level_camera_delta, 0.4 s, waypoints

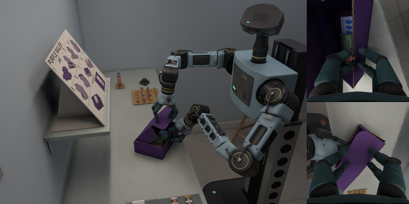R 26 671 1045, -14 99 -3, -98 -14 -16, 48, tips 19 -33 131, 19 32 131, -19 32 131, -19 -32 131. L 66 803 1065, -55 80 23, 74 60 -31, 0, tips 19 8 131, 19 -9 131, -19 -10 131, -19 6 129. Base. Camera 1620, -2 49 87, 100 4 0

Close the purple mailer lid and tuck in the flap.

R500501500501501499499t500501501i500500499m500500500r500500501 L503499494500466501499t500489495i500516492m500517492r500492497 B500500500
